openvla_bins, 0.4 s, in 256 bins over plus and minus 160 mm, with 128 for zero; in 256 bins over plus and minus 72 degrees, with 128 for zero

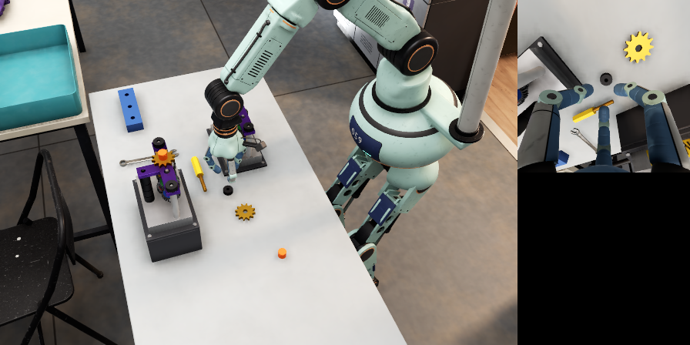R -82 -5 1430, -1 66 75, -69 54 -48, 36, tips 0 -26 146, 22 13 146, -23 14 146. Base. Camera 1147, 1 -67 -75

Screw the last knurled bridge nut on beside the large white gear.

126 145 144 127 125 124 65 128 128 128 128 128 128 128 128 128 128 128 128
